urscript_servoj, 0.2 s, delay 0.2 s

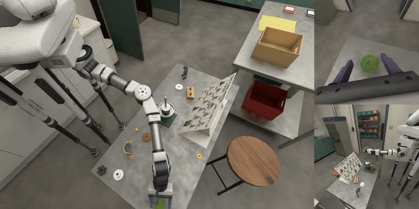R joints 23 84 102 60 79 39 16, 619 -654 52, -5 -62 -79, -100 6 1, 77. Torso joints 677. Base. Camera 646 -635 928, -3 54 -84, 100 -2 -5
servoj([0.4062, 1.4604, 1.7789, 1.0395, 1.3777, 0.6854, 0.2781])
rq_move(77)
set_torso([0.677])
set_base([0.000, 0.000, 0.0000])

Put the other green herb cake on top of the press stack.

servoj([0.4143, 1.4265, 1.7889, 1.0203, 1.3872, 0.6612, 0.2933])
